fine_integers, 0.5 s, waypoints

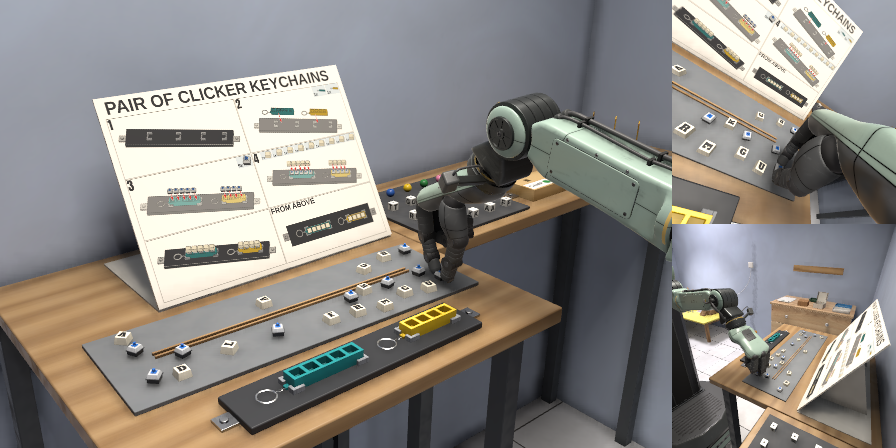R 595 29 32, 0 0 -100, 100 -7 0, 0, tips 20 43 149, 21 69 150, 8 53 85, -14 48 75. Base. Camera -148 647 486, 80 -47 -38, -51 -86 0
59483,2912,3206,-22961,-21414,40,0,1958,4260,14871,2150,6922,15036,784,5285,8461,-1353,4839,7487,0,0,0

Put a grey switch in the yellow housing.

53039,7689,5356,-22260,-22404,-296,0,2043,4831,14716,2244,6405,14878,787,5294,7915,-1353,4954,7043,10,0,0
